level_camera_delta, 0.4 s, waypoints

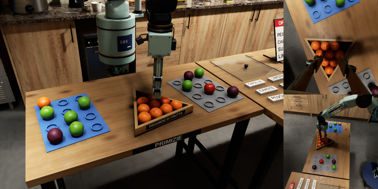R 69 467 795, 0 100 -1, 5 1 100, 67. Base. Camera 591, 1 53 85, 100 -2 0

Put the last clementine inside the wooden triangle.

R347488504501534500500 B500500500
